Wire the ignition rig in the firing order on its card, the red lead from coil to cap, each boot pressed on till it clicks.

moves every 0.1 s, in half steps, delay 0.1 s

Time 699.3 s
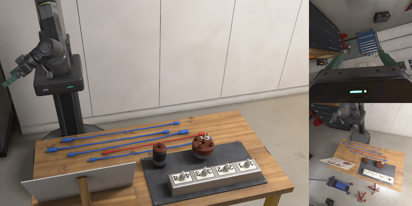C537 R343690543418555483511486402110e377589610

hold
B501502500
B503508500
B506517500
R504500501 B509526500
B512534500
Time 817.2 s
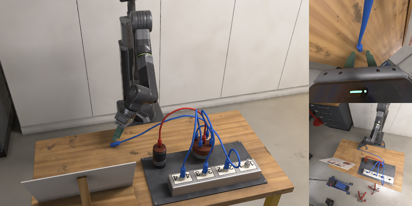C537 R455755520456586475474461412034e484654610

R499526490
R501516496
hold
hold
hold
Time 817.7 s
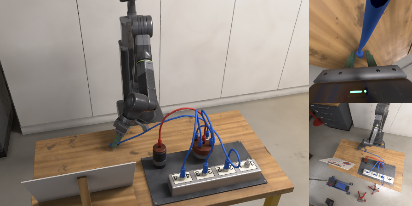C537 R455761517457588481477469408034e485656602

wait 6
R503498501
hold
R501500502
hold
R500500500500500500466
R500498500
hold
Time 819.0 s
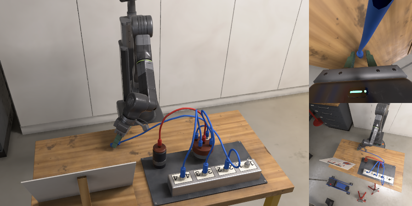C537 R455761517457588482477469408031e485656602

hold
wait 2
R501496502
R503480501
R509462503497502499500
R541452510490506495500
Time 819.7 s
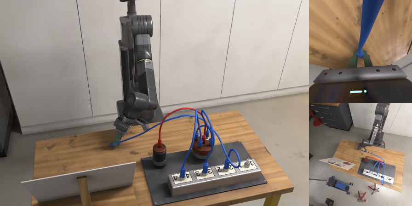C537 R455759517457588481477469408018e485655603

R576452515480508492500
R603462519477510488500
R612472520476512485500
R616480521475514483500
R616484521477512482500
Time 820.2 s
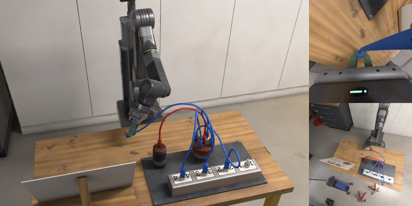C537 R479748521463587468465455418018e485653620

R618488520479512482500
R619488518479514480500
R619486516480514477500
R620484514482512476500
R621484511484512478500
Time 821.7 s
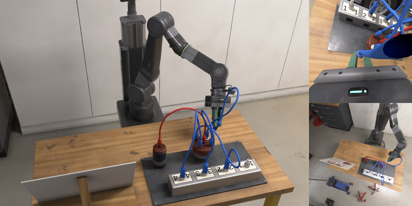C537 R570734517497581442413469461018e508657610

R563472402496512474500
R554476394496512474500
R546478388496512476500
R537486387497510478500
R529496396496508480500
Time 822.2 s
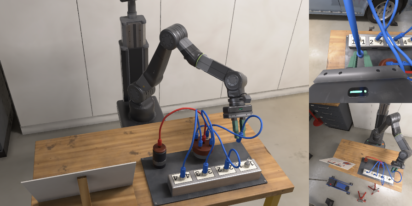C537 R587728491509579439404490472018e522666594

R517506423496504487500
R509512455498502494500
R500508481
hold
hold
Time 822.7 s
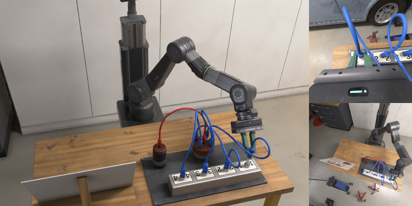C537 R592730473514577438403499476018e529675583

hold
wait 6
R496496501
hold
hold
hold
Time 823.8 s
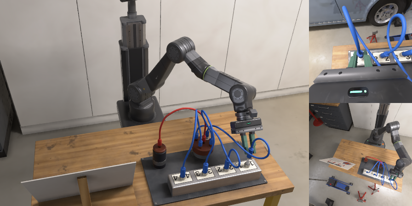C537 R592730473514577438403499476018e529675583

R499502503499500498500
R497506503
R497510503
R498516501
R498524501
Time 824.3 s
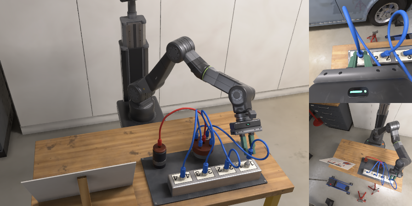C537 R592732473515577438403500476018e529675583

R498530501
R498530501
R496532501
R496534501
R496534501
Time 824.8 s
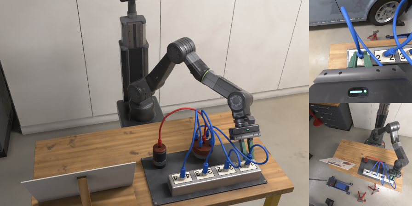C537 R592738473516576437403500476018e529675582

R496532501
hold
R496514501
R496504501
R496502501
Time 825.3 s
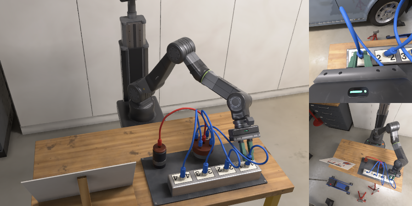C537 R592739473516576437403500476018e529676582

hold
hold
R498498501500500500500
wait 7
R498498501500500500511
hold
hold
hold
hold
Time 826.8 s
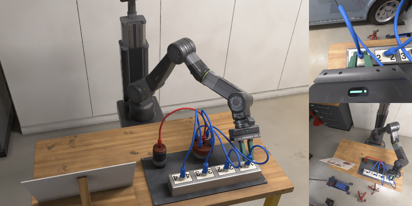C537 R592739473515577437403500476029e530676582

hold
R497494505
R494486513
R492474526
R486456547
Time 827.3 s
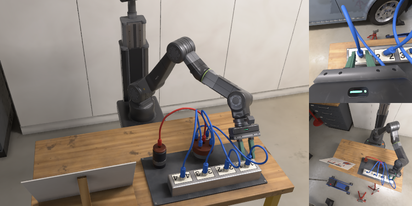C537 R592738475515576437403500476029e529675583

R482440567500500500507
R478438587
R477444598501502502531
R474446601
R471446600500500500540
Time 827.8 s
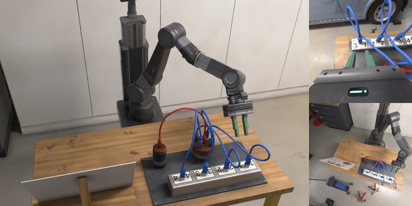C537 R587723496514576437403499477029e519664597

R470446596501500497540
R473450586501500497532
R481464565
R490478539
R495490516
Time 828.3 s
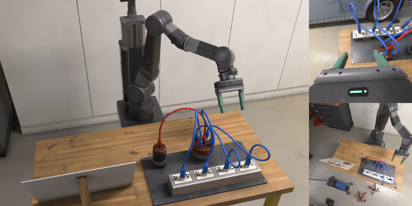C537 R581711517515576437403500477080e504656613

R497496505
R498500501500498500500
hold
R498498501
hold
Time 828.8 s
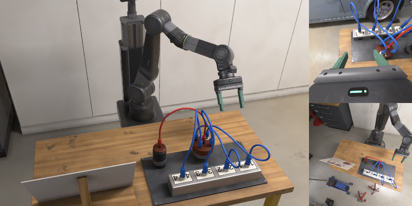C537 R581711518516576437403500476080e503656615

hold
hold
hold
hold
hold
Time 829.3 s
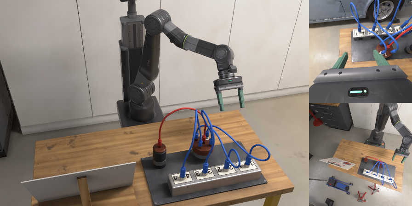C537 R581711518516576437403500476080e503656615

hold
hold
hold
hold
hold
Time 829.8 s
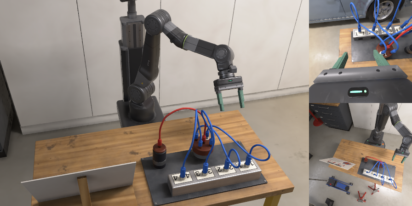C537 R581711518516576437403500476080e503656615

done
